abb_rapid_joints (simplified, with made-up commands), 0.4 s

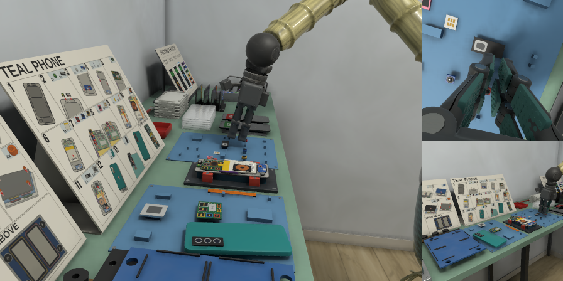R joints 137 22 51 116 -64 -53 53, 652 11 40, 19 7 -98, 36 -93 0, 9. Torso joints 442. Camera 309 859 338, 42 -84 -34, -89 -46 4
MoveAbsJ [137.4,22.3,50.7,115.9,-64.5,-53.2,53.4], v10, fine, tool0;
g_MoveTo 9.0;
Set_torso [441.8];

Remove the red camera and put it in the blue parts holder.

MoveAbsJ [137.2,22.3,50.3,116.3,-65.4,-52.3,53.6], v10, fine, tool0;
g_MoveTo 0.0;
